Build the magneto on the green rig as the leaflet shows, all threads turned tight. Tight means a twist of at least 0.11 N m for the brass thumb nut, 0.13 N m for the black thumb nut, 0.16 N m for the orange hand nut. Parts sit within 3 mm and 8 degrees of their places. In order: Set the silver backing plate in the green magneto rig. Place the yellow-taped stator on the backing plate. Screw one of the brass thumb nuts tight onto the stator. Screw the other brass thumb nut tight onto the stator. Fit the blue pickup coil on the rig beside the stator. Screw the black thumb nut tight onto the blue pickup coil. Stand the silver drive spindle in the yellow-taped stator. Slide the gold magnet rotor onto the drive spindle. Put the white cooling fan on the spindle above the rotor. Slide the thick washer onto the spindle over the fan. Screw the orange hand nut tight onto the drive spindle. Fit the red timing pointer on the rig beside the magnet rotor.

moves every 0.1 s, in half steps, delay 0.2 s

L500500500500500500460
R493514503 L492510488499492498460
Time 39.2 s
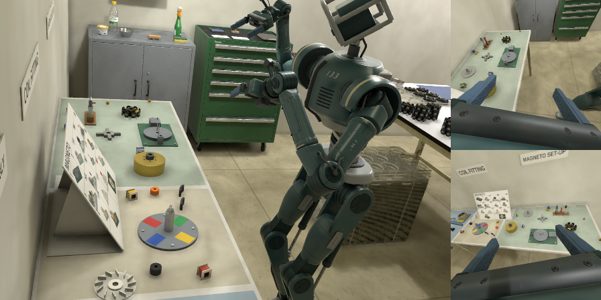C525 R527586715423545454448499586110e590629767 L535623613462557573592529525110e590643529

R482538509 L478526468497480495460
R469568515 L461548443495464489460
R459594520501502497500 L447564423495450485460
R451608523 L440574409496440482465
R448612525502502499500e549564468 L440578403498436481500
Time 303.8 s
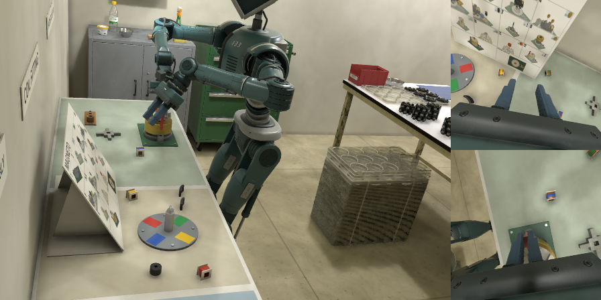C525 R462671672509594467403500474009e447606763 L456645595446579471453499588039e555604579

hold
hold
R498506501
R498514501
R498516501497502499500
R500512500
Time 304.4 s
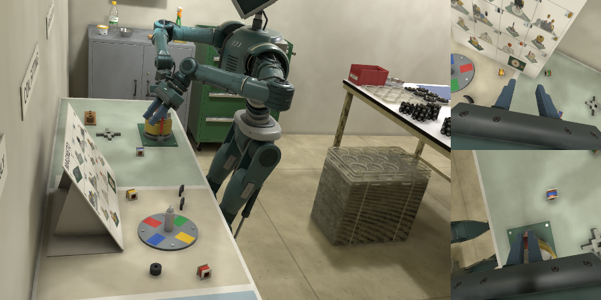C525 R461673672508594467403500474009e447607763 L456645595446579471453499588039e555604579

R500512500
R500512500
hold
hold
R497500499
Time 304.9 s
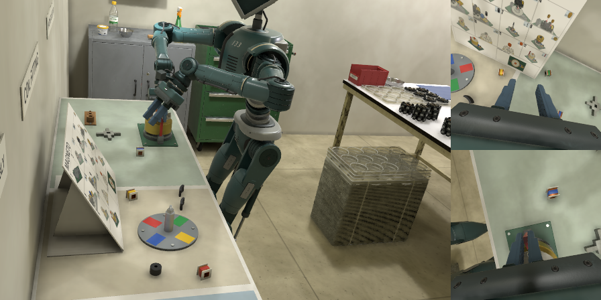C525 R461676672509594466403500475009e447608763 L456645595446579471453499588039e555604579

R497496499500498500500
R499496498498496501500
R499498498498496501500
hold
R501498497500504500500
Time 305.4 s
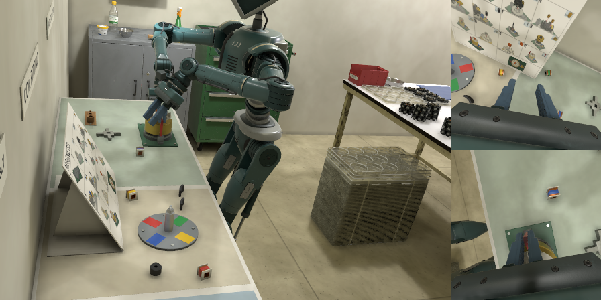C525 R461676672509594466404500473009e447609763 L456645595446579471453499588039e555604579

R502500499498508501500
R501500502498506501500
hold
R498500501500496500500
R498500501500492500500
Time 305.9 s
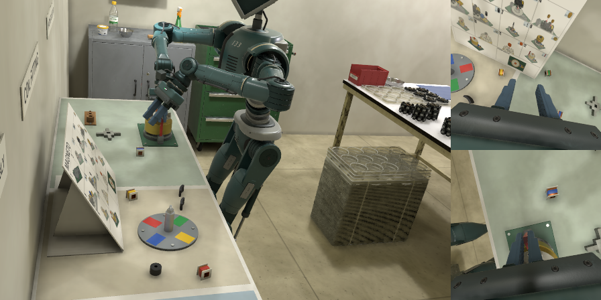C525 R461676672508593465403500477009e447608764 L456645595446579471453499588039e555604579

R498500501500492500500
R497500499500498500500
R499500498500504500500
R499502498501506502500
hold
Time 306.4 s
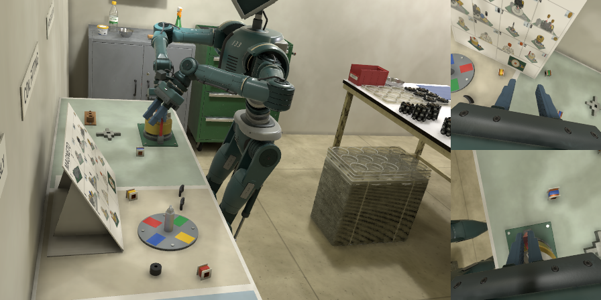C525 R461676672510593466404500473009e447609764 L456645595446579471453499588039e555604579

R500502500
hold
hold
R500504500
R500506500
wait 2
